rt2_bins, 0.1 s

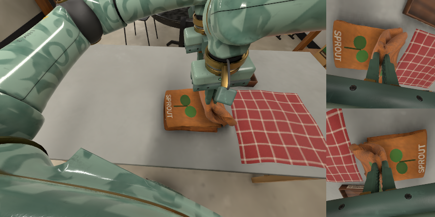R 418 -14 176, 10 -13 -99, -41 90 -16, 7. L 538 38 177, 4 -17 -98, 42 -89 17, 7. Base. Camera 175 27 456, 49 21 -84, 39 -92 0

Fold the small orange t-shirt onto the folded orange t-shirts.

0 126 132 124 126 127 128 238 126 132 124 127 128 129 237 128 128 128
